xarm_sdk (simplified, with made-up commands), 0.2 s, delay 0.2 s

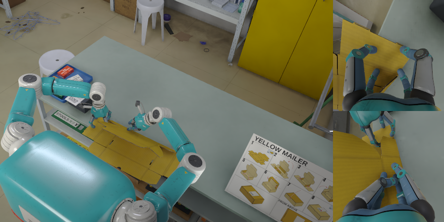R 486 87 874, -14 69 -71, 47 -59 -66, 0, tips 0 20 110, 18 0 130, 0 25 131, -14 0 130. L 457 252 815, 0 0 -100, 27 96 0, 68, tips 0 41 123, 41 0 123, 0 -40 123, -40 0 123. Base. Camera -315 -502 2072, 61 31 -73, 53 -84 9
right.set_servo_cartesian([486.0, 87.3, 874.3, -137.4, -13.9, 26.3])
right.set_gripper_position(0)
right.move_thumb(0.0, 20.3, 110.3)
right.move_index(18.0, 0.0, 130.4)
right.move_middle(0.0, 24.5, 131.2)
right.move_ring(-14.2, 0.0, 130.1)
left.set_servo_cartesian([456.8, 251.5, 815.2, -179.8, 0.1, 164.6])
left.set_gripper_position(456)
left.move_thumb(0.0, 40.9, 123.4)
left.move_index(40.7, 0.0, 123.2)
left.move_middle(0.0, -40.2, 123.3)
left.move_ring(-40.4, 0.0, 123.1)
base.move(0.0, 0.0, 0.0)

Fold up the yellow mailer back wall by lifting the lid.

right.set_servo_cartesian([483.9, 88.7, 867.2, -137.5, -13.4, 24.7])
right.move_thumb(0.0, 22.2, 108.7)
right.move_middle(0.0, 22.2, 130.0)
right.move_ring(-23.2, 0.0, 130.1)
left.set_servo_cartesian([455.8, 251.0, 797.5, -180.1, 0.3, 164.8])
left.set_gripper_position(479)
left.move_thumb(0.0, 40.7, 123.4)
left.move_index(41.0, 0.0, 124.8)
left.move_middle(0.0, -44.1, 124.3)
left.move_ring(-43.3, 0.0, 124.1)
base.move(-0.2, 0.0, 0.0)
